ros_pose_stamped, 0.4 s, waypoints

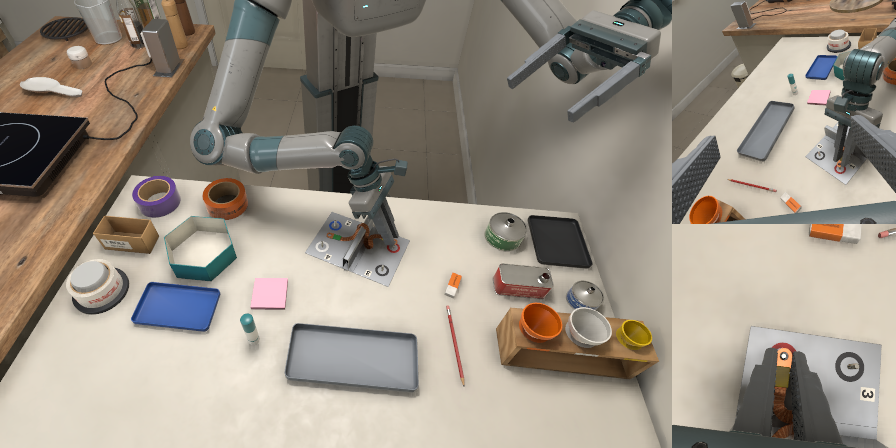R 512 -191 41, 34 25 -91, 60 -80 0, 14. L 603 12 421, 1 -88 -48, -99 5 -13, 128. Camera 985 -588 813, -57 30 -77, 46 89 0
right_pose: {position: {x: 0.5125, y: -0.1913, z: 0.0409}, orientation: {x: -0.927, y: -0.307, z: -0.205, w: 0.067}}
right_gripper: {position: 0.0140}
left_pose: {position: {x: 0.6034, y: 0.0123, z: 0.4211}, orientation: {x: 0.566, y: -0.646, z: 0.390, w: 0.332}}
left_gripper: {position: 0.1280}

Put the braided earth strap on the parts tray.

right_pose: {position: {x: 0.4720, y: -0.2508, z: 0.1880}, orientation: {x: -0.929, y: -0.305, z: -0.195, w: 0.070}}
right_gripper: {position: 0.0000}
left_pose: {position: {x: 0.6032, y: 0.0123, z: 0.4212}, orientation: {x: 0.566, y: -0.646, z: 0.390, w: 0.332}}
